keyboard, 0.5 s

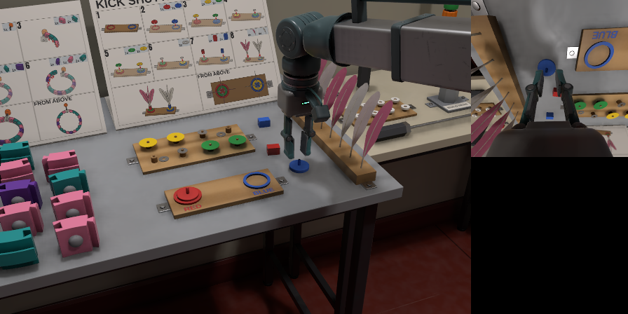R 107 536 883, 0 100 0, -94 0 -33, 22. Base. Camera 585, -1 53 85, 100 3 0

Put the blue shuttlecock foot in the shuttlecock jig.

> d1 f5 w1
